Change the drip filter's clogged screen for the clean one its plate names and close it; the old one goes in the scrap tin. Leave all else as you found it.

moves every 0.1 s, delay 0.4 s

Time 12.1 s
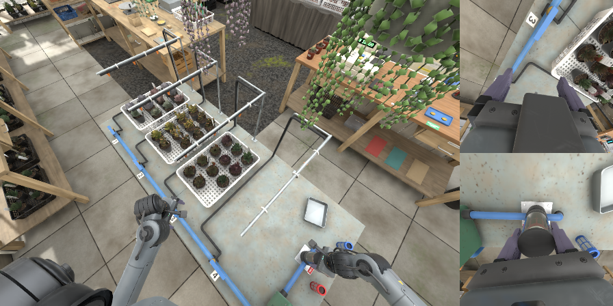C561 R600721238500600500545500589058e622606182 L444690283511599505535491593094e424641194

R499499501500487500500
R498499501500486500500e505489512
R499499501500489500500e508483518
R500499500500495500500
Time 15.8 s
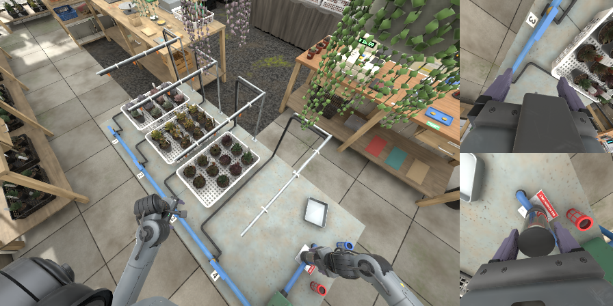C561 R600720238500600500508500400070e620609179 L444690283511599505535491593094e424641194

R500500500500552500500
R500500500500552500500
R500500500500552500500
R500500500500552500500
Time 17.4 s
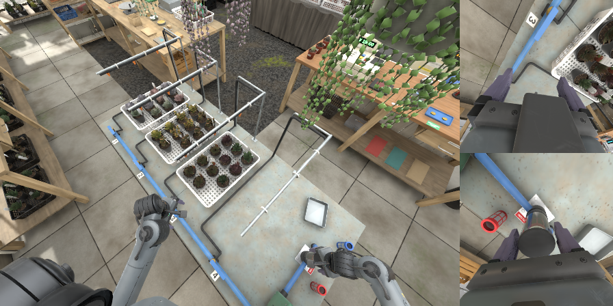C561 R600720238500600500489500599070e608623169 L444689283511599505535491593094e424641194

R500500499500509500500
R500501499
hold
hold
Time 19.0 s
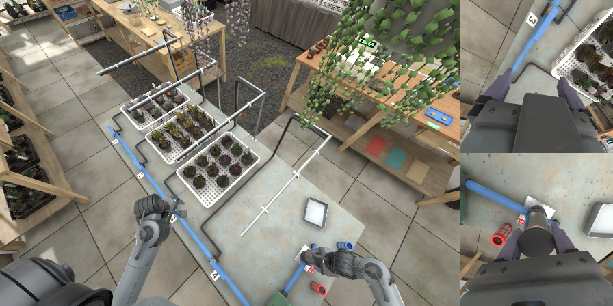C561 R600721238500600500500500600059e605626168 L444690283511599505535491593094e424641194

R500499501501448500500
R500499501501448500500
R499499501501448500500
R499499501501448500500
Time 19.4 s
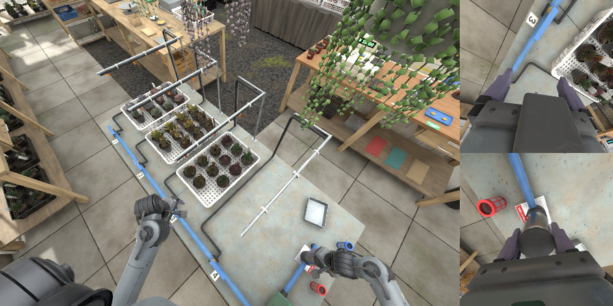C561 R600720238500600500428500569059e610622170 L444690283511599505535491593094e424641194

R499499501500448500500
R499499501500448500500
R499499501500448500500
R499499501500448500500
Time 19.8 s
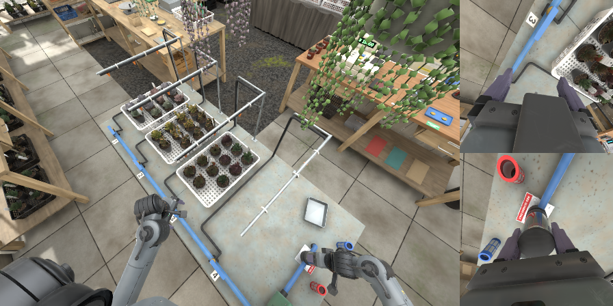C561 R600720238500600500400500496059e613618172 L444690283511599505535491593094e424641194

R499499501500448500500
R499499500500448500500
R499499500500448500500
R499499500500447500500
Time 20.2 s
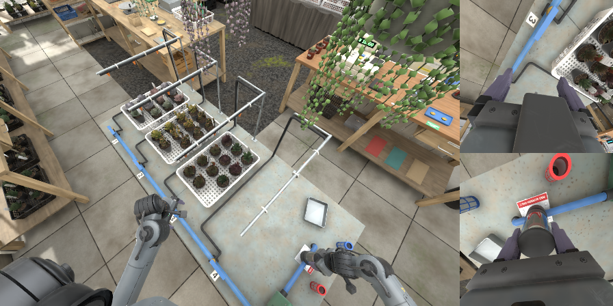C561 R600720238500600500433500426059e616614175 L444690283511599505535491593094e424641194

R499499500500448500500
R499499500500448500500
R499499500500447500500
R499499500500448500500
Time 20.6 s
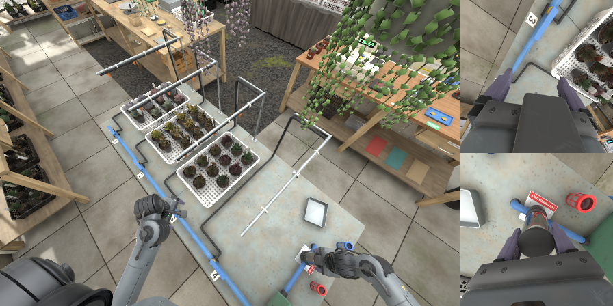C561 R600720238500600500507500400059e618611177 L444690283511599505535491593094e424641194

R499499500500448500500
R499499500500448500500
R499499500500448500500
R499499500500448500500
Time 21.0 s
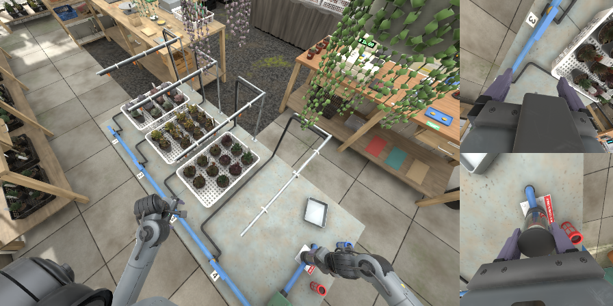C561 R600720238500600500577500436059e620609179 L444690283511599505535491593094e424641194

R499499500500448500500
R499499500500447500500
R500499500500447500500
R500499500500448500500
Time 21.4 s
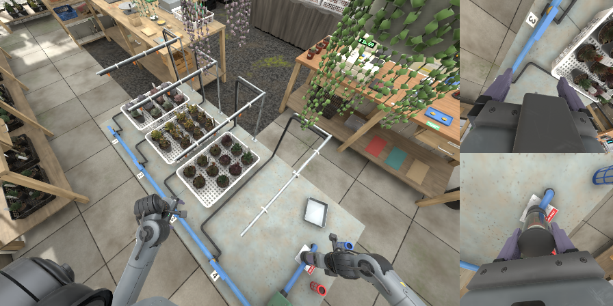C561 R600720238500600500599500511059e621606181 L444690283511599505535491593094e424641194

R500499500500453500500
R500499500500461500500
R500499500500467500500e503494506
R500499500500471500500e505490510
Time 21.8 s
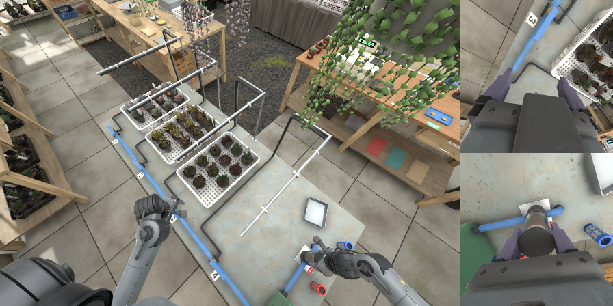C561 R600720238500600500561500580059e623604183 L444690283511599505535491593094e424641194

R500499500500482500500
hold
hold
R500499500500500500511
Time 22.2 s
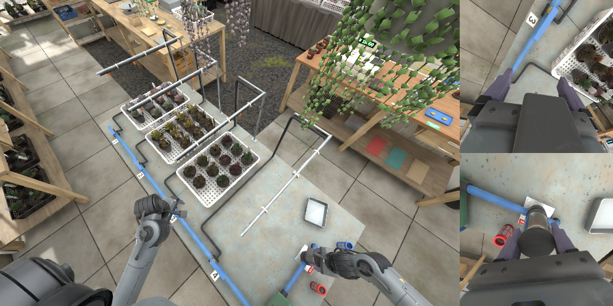C561 R600719238500600500511500599059e624601186 L444690283511599505535491593094e424641194

hold
hold
hold
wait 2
R500500500500504500500
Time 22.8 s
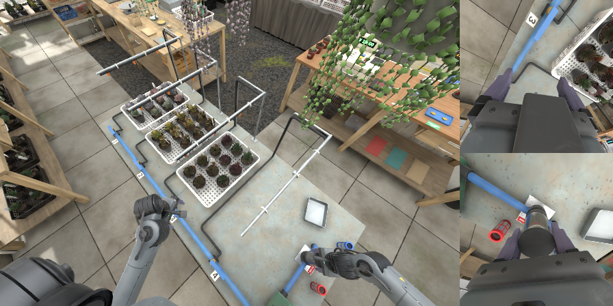C561 R600719238500600500506500600059e624600187 L444689283511599505535491593094e424641194

R500500500500523500500
R500500500500542500500
R500500500500550500500
R500500500500552500500
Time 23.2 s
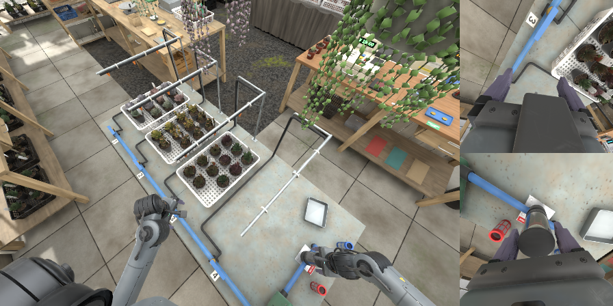C561 R600719238500600500509500600070e624600186 L444689283511599505535491593094e424641194

R500500499500553500500
R500500500500552500500e498503497
R500500500500552500500
R500500500500552500500
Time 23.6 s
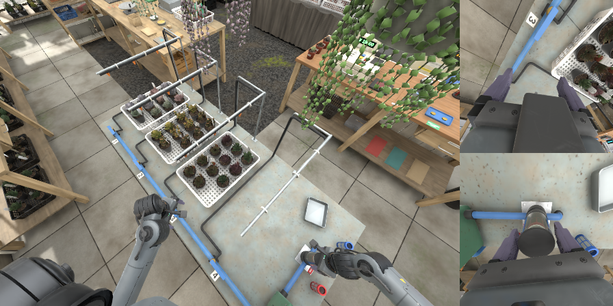C561 R600719238500600500572500569070e624602184 L444689283511599505535491593094e424641194

R500501500500552500500
R500500500500552500500
R500500500500552500500
R500500500500552500500
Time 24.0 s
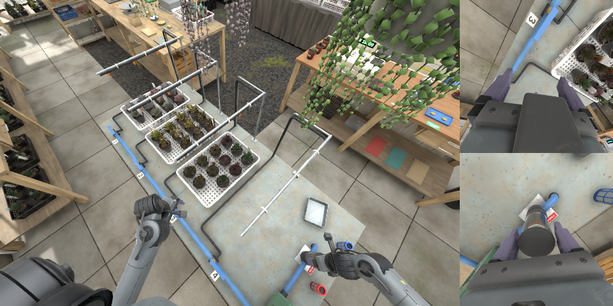C561 R600719238500600500600500496070e622604182 L444690283511599505535491593094e424641194

R500500500500552500500
R500500500500552500500
R500500500500552500500
R500500500500552500500e498504498
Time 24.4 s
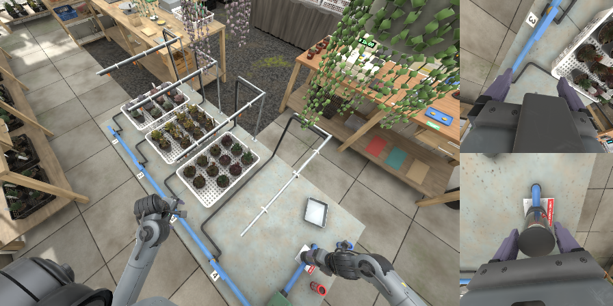C561 R600719238500600500566500425070e621607180 L444690283511599505535491593094e424641194

R500500500500552500500
R500500500500552500500
R500500500500552501500
R500500500500552500500
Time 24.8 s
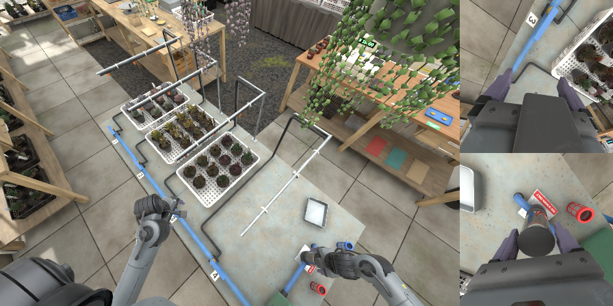C561 R600719238500600500492500400070e620609178 L444690283511599505535491593094e424641194

R500500500500552500500
R499500500500551500500
R500500500500552500500
R500500500500552500500
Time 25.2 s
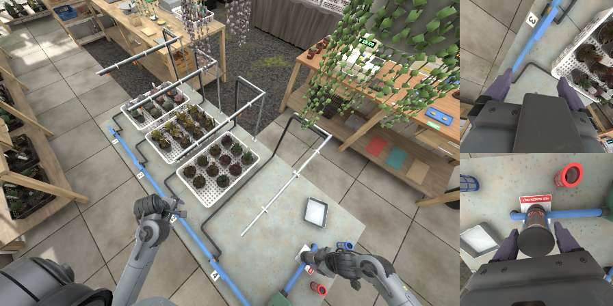C561 R600719238500600500422500437070e618612176 L444689283511599505535491593094e424641194

R500500500500552501500
R500500500500552500500
R500500500500552500500
R499501500500552500500e494506496
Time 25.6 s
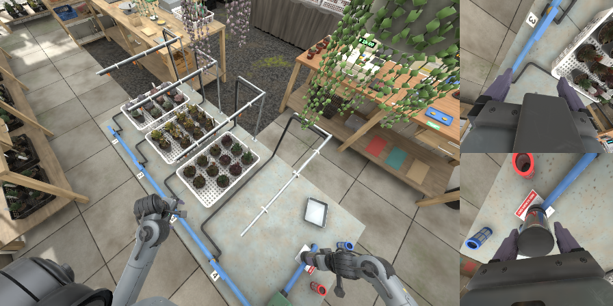C561 R600719238500600500401500512070e615615173 L444689283511599505535491593094e424641194

R501500500500552500500
R501500501500550500500
R499500500500538500500
R499500499500526500500
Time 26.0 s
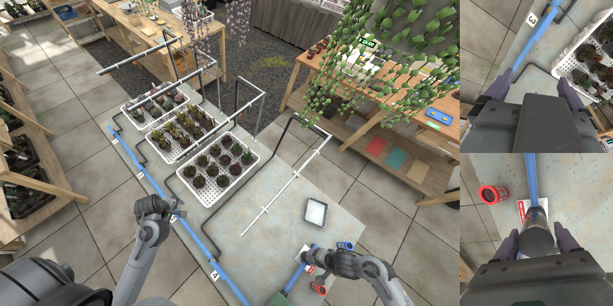C561 R600719238500600500440500580070e612619171 L444689283511599505535491593094e424641194

R500500500500521500500
R500500501500520500500e491509496
R500500501500519500500e477522491
R500501499500512500500e477521491
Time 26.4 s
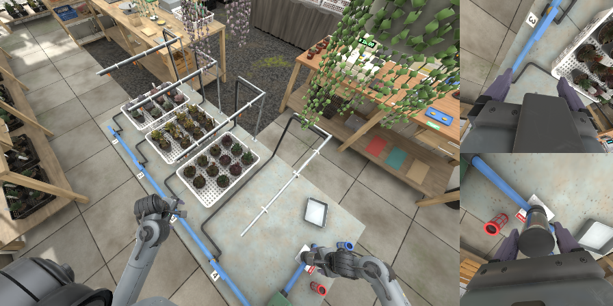C561 R600719238500600500495500600070e609622169 L444690283511599505535491593094e424641194

R499501498500504500500
hold
hold
R500500500500500500460
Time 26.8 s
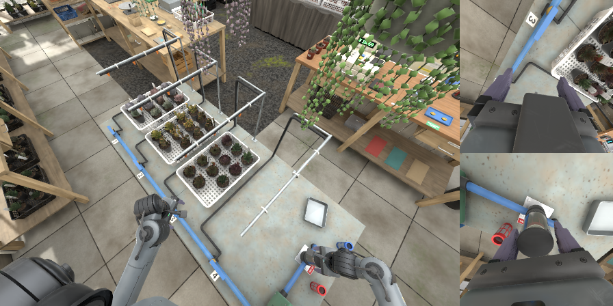C561 R600719238500600500521500598070e602629166 L444689283511599505535491593094e424641194

R500500500500500500460
R500500501500500500460
R500500501
R500500500500500500490
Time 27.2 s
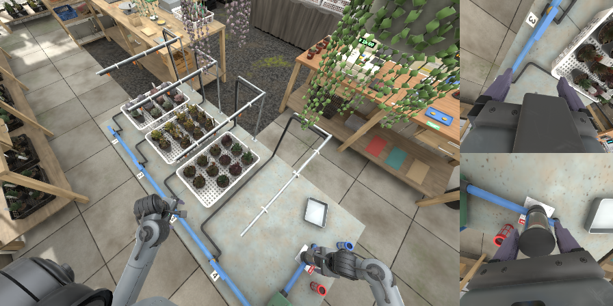C561 R600719238500600500522500598070e602629166 L444689283511599505535491593094e424641194

R500500500500500500490
R500500500500497500490
R500500500500480500500
R500500500500459500500
R500500500500450500500
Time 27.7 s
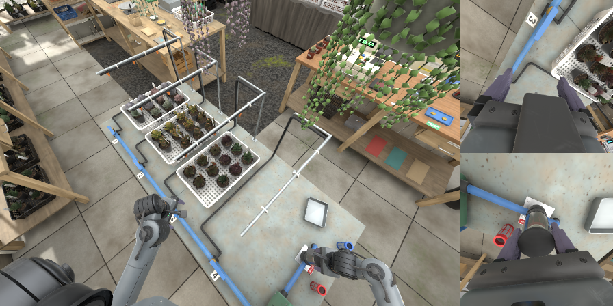C561 R600719238500600500522500598058e602629166 L444689283511599505535491593094e424641194

R500500500500449500500
R500500500500448500500
R500500500500448500500
R500500500500448500500
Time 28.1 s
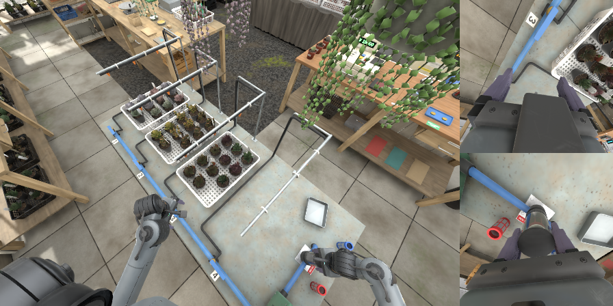C561 R600719238500600500480500598058e606625168 L444689283511599505535491593094e424641194

R499500501500447500500
R499500501500448500500
R499499501500448500500
R499499501500448500500
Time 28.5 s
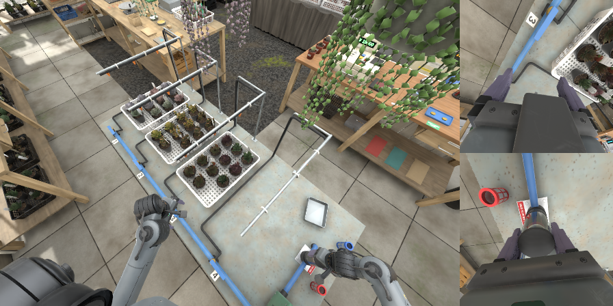C561 R600719238500600500416500554058e610621170 L444689283511599505535491593094e424641194

R499499501500448500500
R499499501500448500500
R499499501500448500500
R499499501500448500500
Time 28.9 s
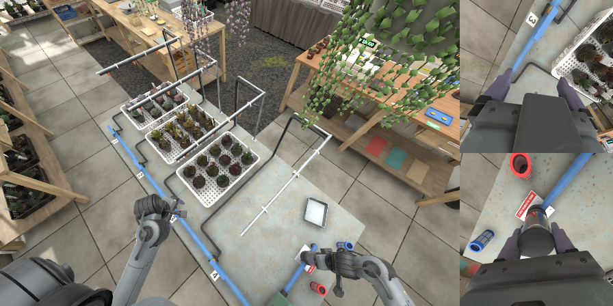C561 R600719238500600500403500477058e614617172 L444689283511599505535491593094e424641194

R499499501500448500500
R499499500500447500500
R499499500500448500500
R499499500500448500500
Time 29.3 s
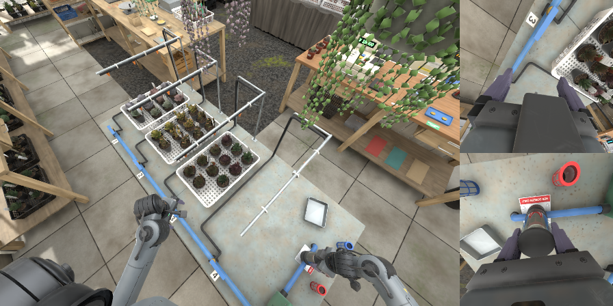C561 R600719238500600500449500414058e617613174 L444689283511599505535491593094e424641194

R499499500500448500500
R499499500500448500500
R499499500500448500500
R499499500500448500500
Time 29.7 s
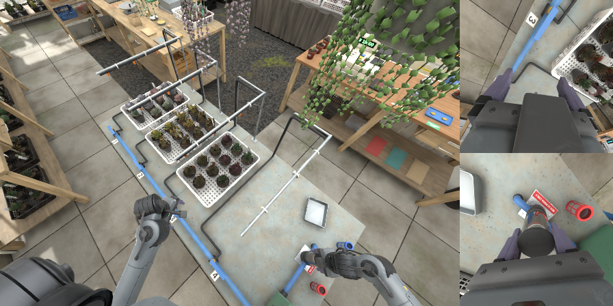C561 R600718238500600500527500404058e619610176 L444689283511599505535491593094e424641194

R499499500500448500500
R499499500500448500500
R499499500500448500500
R499499500500447500500
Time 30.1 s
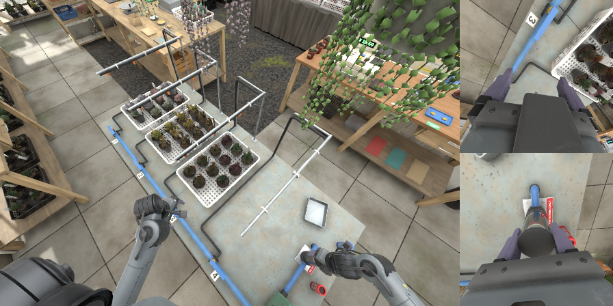C561 R600718238500600500588500452058e620608179 L444689283511599505535491593094e424641194

R499499500500447500500
R499499500500448500500
R499499500500450500500
R500499500500459500500e503493506
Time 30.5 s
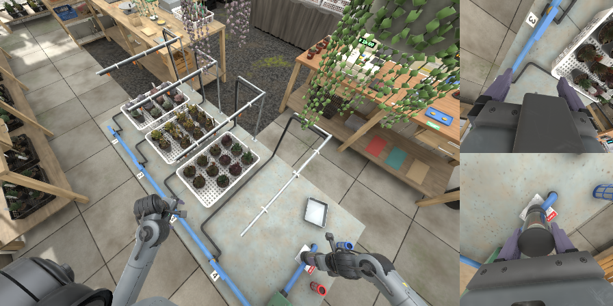C561 R600718238500600500595500530058e622606181 L444689283511599505535491593094e424641194

R500499500500470500500
R500499500500475500500
R500500500500476500500e503494506
R500499500500482500500e505490509
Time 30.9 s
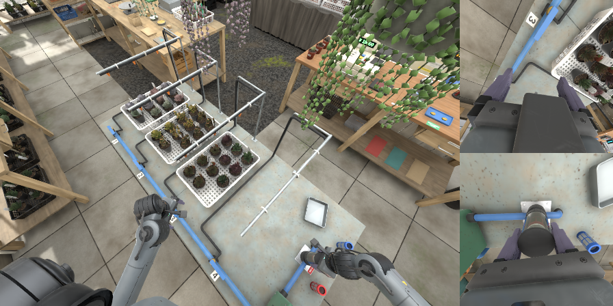C561 R600718238500600500547500588058e623603183 L444689283511599505535491593094e424641194

R500497500
hold
hold
R500500500500500500500
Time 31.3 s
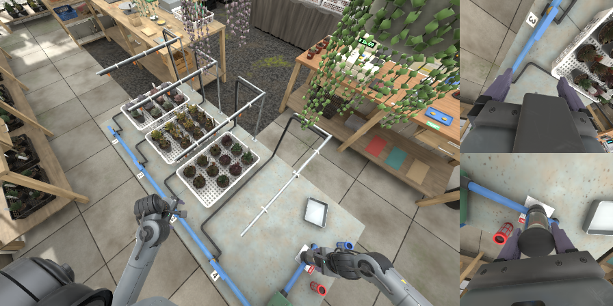C561 R600718238500600500510500599058e624601186 L444690283511599505535491593094e424641194

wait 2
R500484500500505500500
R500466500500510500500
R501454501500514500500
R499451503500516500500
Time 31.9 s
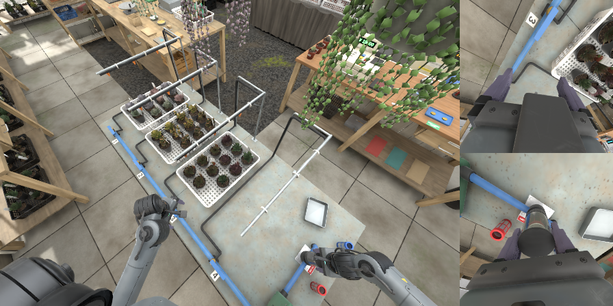C561 R600717238500600500507500600058e625600186 L444689283511599505535491593094e424641194

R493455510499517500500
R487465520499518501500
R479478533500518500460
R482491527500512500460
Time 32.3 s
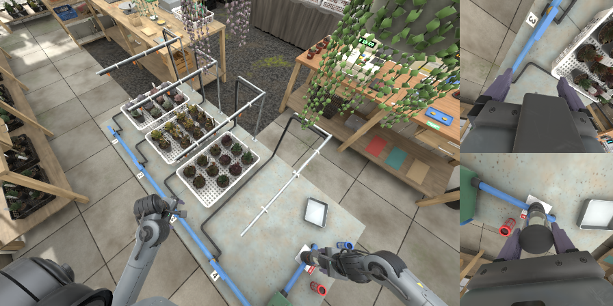C561 R600701238500600501523499597059e628591181 L444689283511599505535491593094e424641194

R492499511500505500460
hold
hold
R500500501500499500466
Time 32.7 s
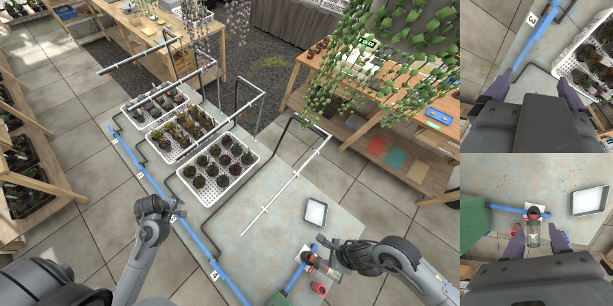C561 R593688249500600501547499588048e627593190 L444689283511599505535491593094e424641194

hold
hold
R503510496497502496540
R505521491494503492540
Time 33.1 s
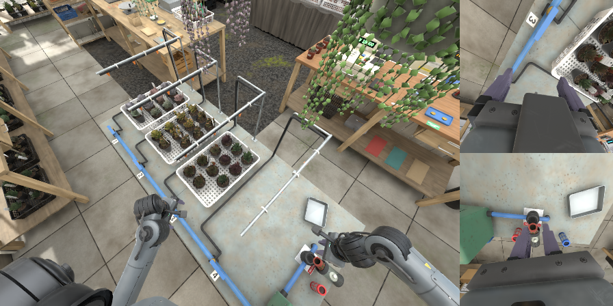C561 R593688250500600500549499587013e627593190 L444689283511599505535491593094e424641194

R506528487492504489540e492512525
R509532485491505487540e490510533
R510534486491505486540e487511537
R510536485491505486540e483513539
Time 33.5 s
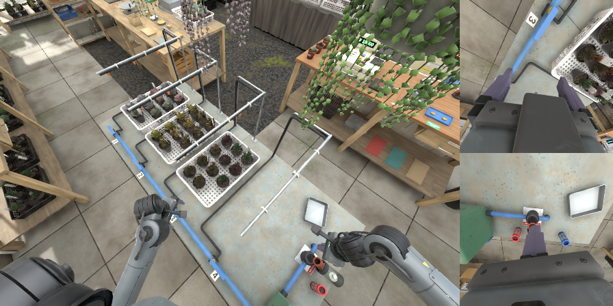C561 R594691248504600497551500586000e626596194 L444689283511599505535491593094e424641194

R511536486492505488536e483511535
R512533488495504490500e483513525
R511527491497502493500
R507521493498501496500
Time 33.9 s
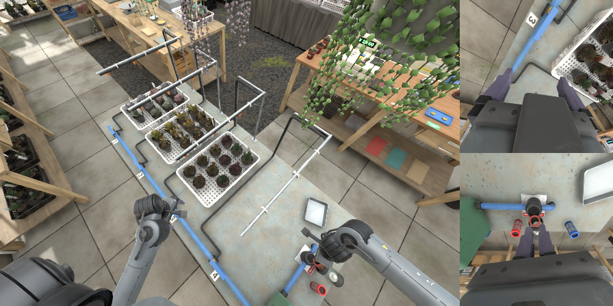C561 R597706242523596482557502582029e620601209 L444689283511599505535491593094e424641194

R504512497
hold
R500500500
hold
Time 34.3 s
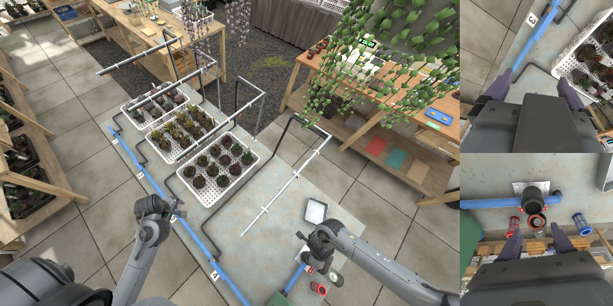C561 R602720237534590474561500579058e614607217 L444689283511599505535491593094e424641194

hold
hold
R504510497
R507520493499501500500
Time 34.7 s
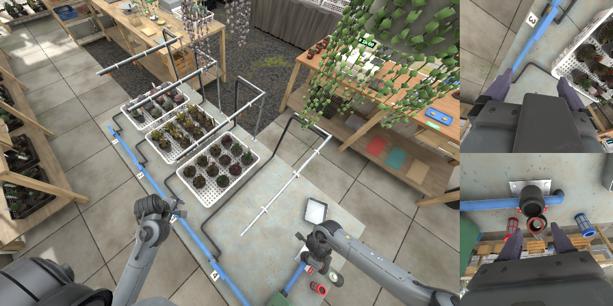C561 R603722237535590473561500579058e614607217 L444689283511599505535491593094e424641194

R507520492
R505514496
R503507498
hold
hold
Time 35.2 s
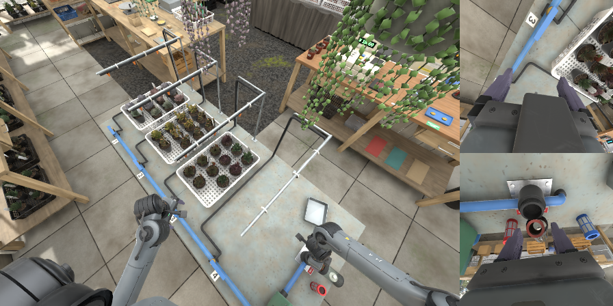C561 R605727234535590472562500578058e612610216 L444689283511599505535491593094e424641194

hold
hold
R501502500500500500460
R501503499500500500460
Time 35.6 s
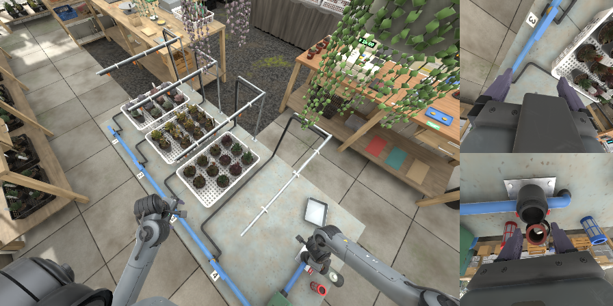C561 R606730234535590472562500578058e612611216 L444689283511599505535491593094e424641194

R501502499500500500460
hold
R499498501
R496496503500500500460
R495494505500500500490
R493492506500500500490
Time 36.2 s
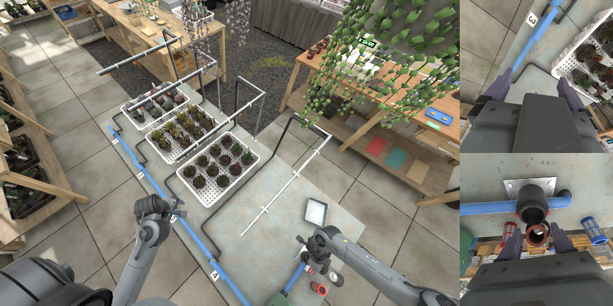C561 R606731233535590472562500578050e612611216 L444689283511599505535491593094e424641194

R492491506500500500490
R492491505
R493491506
R493490506
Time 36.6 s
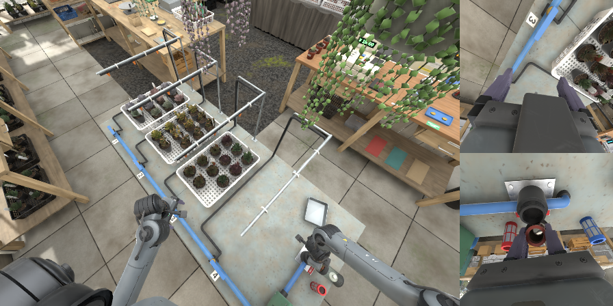C561 R605729235535590472562500578035e612611217 L444689283511599505535491593094e424641194

R492490506
R492490506
R490489508e498493511
R490488508e498490515
